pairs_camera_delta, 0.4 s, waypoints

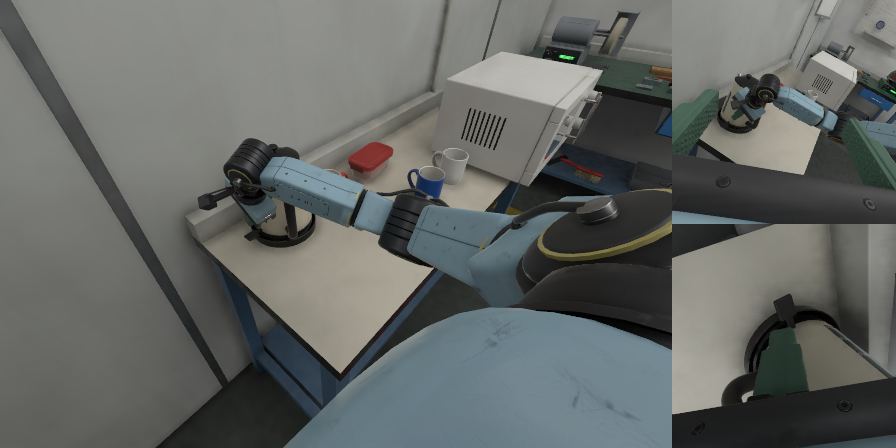R -196 -10 725, -23 44 87, -65 -74 20, 0. L -294 6 167, 38 -53 76, 92 12 -37, 110. Camera 606, 0 -74 -67

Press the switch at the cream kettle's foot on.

R: position x=-12 y=+6 z=+34 rotation rx=+3.4 ry=+4.5 rz=-1.6 grip=+1 | L: position x=+0 y=+0 z=+0 rotation rx=+0.0 ry=+0.1 rz=+0.0
